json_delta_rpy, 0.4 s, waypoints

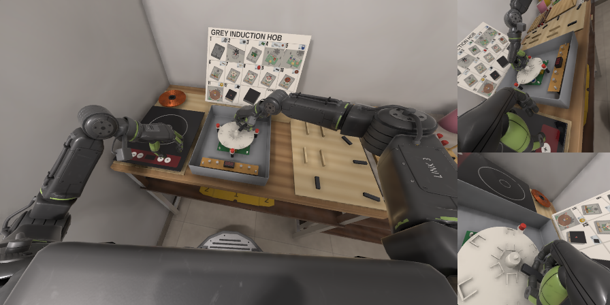R 591 -36 43, 4 3 -100, 65 76 5, 3, tips 18 33 106, 19 58 108, 6 45 63, -10 43 56, -22 42 51. L 399 223 108, 3 -1 -100, -59 81 -3, 37, tips 15 -21 124, 23 -73 125, 7 -72 125, -10 -40 66, -22 -39 60. Base. Head 3 55. Camera 95 5 550, 57 3 -82, 5 -100 0

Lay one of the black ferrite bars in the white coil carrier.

{"right": {"position": {"x": 1.4, "y": 1.3, "z": -2.0}, "rotation": {"roll": -1.3, "pitch": -1.8, "yaw": -0.5}, "grip": 0.00, "thumb": {"thumb_x": 0.1, "thumb_y": 5.0, "thumb_z": -2.4}, "index": {"index_x": 0.9, "index_y": -7.2, "index_z": -4.4}, "middle": {"middle_x": 0.0, "middle_y": 0.1, "middle_z": 0.0}, "ring": {"ring_x": -0.2, "ring_y": 0.3, "ring_z": -0.3}, "little": {"little_x": 0.7, "little_y": -0.8, "little_z": 0.5}}, "left": {"position": {"x": 0.1, "y": 0.2, "z": -0.1}, "thumb": {"thumb_x": 0.0, "thumb_y": -0.2, "thumb_z": -0.2}, "index": {"index_x": 0.0, "index_y": -0.7, "index_z": -0.1}, "middle": {"middle_x": 0.0, "middle_y": -0.1, "middle_z": 0.0}, "ring": {"ring_x": -0.1, "ring_y": 0.0, "ring_z": -0.1}, "little": {"little_x": 0.3, "little_y": 0.1, "little_z": 0.0}}, "base": {"forward": 0.0, "left": 0.1, "turn_left": 0.0}}
